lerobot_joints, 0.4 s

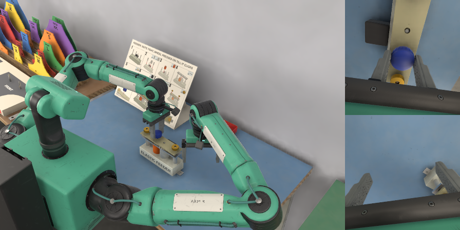R joints 130 69 -106 127 -67 99 24, 414 -323 1037, 0 0 -100, -55 84 -1, 110. L joints 109 9 -92 97 109 -88 -12, 486 -75 997, -1 0 -100, -99 17 1, 39. Torso joints 525. Base. Camera -426 -755 1924, 67 44 -59, 55 -83 0
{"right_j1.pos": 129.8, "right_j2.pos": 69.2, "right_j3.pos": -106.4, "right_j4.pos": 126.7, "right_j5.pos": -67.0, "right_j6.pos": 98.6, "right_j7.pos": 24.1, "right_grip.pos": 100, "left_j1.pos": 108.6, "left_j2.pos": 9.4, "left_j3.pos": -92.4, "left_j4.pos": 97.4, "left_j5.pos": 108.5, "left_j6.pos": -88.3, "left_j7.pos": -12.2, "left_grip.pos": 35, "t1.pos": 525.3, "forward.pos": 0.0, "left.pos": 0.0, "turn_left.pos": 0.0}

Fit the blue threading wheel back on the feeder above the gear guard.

{"right_j1.pos": 129.7, "right_j2.pos": 69.3, "right_j3.pos": -106.4, "right_j4.pos": 126.7, "right_j5.pos": -67.0, "right_j6.pos": 98.6, "right_j7.pos": 24.1, "right_grip.pos": 100, "left_j1.pos": 108.2, "left_j2.pos": 9.4, "left_j3.pos": -92.7, "left_j4.pos": 97.6, "left_j5.pos": 108.1, "left_j6.pos": -87.9, "left_j7.pos": -12.1, "left_grip.pos": 26, "t1.pos": 525.3, "forward.pos": 0.0, "left.pos": 0.0, "turn_left.pos": 0.0}
